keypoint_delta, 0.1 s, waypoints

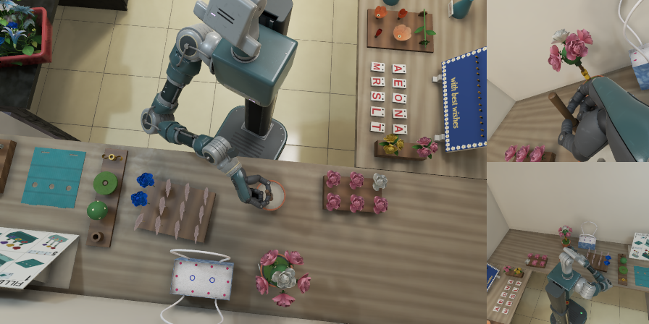R 85 1004 124, 94 32 -14, -16 1 -99, 1, tips 17 34 106, 19 57 107, 7 44 68, -10 41 60, -21 40 55. Base. Camera 1238, 0 97 22, 100 0 0

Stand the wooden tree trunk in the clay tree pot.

R510499515496508496497508505t501500500i500498499m500500501r500499500l500500500 B499500500
